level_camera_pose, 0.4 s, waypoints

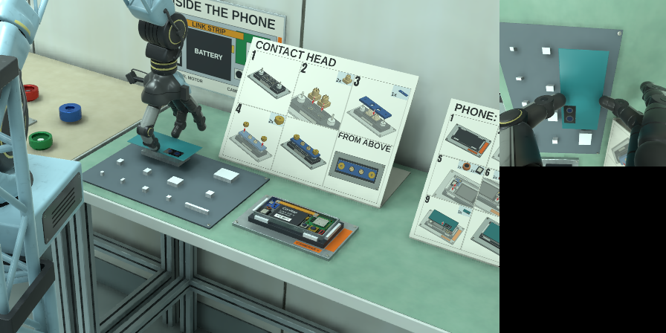R -169 917 1735, 0 100 1, 53 -1 85, 57, tips 0 -41 166, 30 106 170, 0 39 169, -30 106 170. Camera 975, 2 49 87, 100 -3 0
R458729684500600501553499585057t500500500i500500500m500500500r500500500

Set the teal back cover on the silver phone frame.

R462725643500600500552500585041t500503499m500497499
